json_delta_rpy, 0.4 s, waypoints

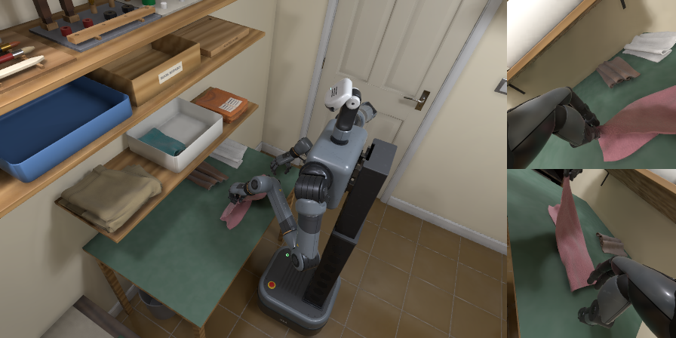R 331 -237 70, 3 1 -100, 83 56 4, 46, tips 17 15 124, 26 78 124, 6 78 125, -15 78 121. L 401 130 172, 6 -1 -100, -100 0 -6, 0, tips 16 -35 124, 24 -52 125, 6 -50 125, -13 -48 121. Base. Camera -58 998 1365, 29 -64 -71, -88 -47 7

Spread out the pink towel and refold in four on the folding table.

{"right": {"position": {"x": -0.1, "y": 0.0, "z": 0.0}, "rotation": {"roll": 0.1, "pitch": 0.1, "yaw": -0.1}, "thumb": {"thumb_x": -0.1, "thumb_y": 0.1, "thumb_z": 0.0}, "middle": {"middle_x": 0.0, "middle_y": 0.4, "middle_z": 0.0}, "ring": {"ring_x": -0.1, "ring_y": 0.3, "ring_z": 0.0}}, "left": {"position": {"x": 14.7, "y": -20.9, "z": 61.7}, "rotation": {"roll": -0.1, "pitch": -3.1, "yaw": -1.0}, "thumb": {"thumb_x": 5.1, "thumb_y": -35.5, "thumb_z": -17.7}, "index": {"index_x": -2.0, "index_y": 23.6, "index_z": -10.9}, "middle": {"middle_x": 0.0, "middle_y": 10.9, "middle_z": -6.0}, "ring": {"ring_x": 0.0, "ring_y": -0.2, "ring_z": 0.0}}}
